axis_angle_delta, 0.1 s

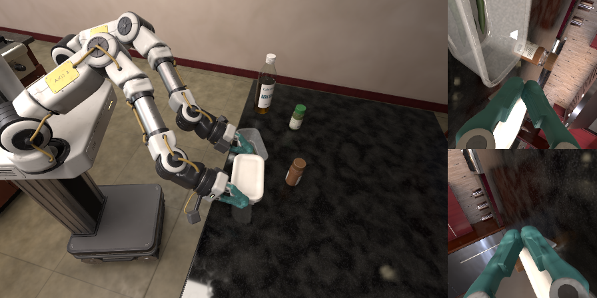R 596 -346 95, 85 -28 -45, -43 11 -89, 0. L 631 -177 90, 86 -26 -45, 43 -11 89, 0. Camera 518 -625 617, 6 65 -76, 100 -5 3

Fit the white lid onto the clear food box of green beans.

right position: 2.0 5.8 0.9; rotation: -0.11 -0.26 0.96 7.3
left position: -0.3 4.7 0.6; rotation: -0.25 -0.27 0.93 5.9
